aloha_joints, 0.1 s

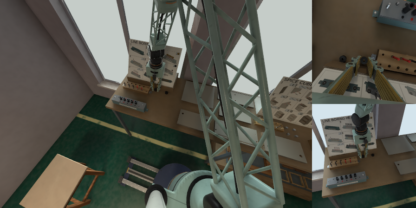R joints -36 47 107 0 25 -148, 642 444 57, 0 1 -100, -7 100 1, 28. Torso joints 225. Base. Camera 47 233 781, 51 18 -84, 33 -94 0
[-0.626, 0.828, 1.864, 0.005, 0.443, -2.590, 0.16, 0.225, 0.000, 0.000, 0.000]

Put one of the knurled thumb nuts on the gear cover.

[-0.652, 0.780, 1.851, 0.009, 0.513, -2.612, 0.00, 0.225, 0.000, 0.000, 0.000]
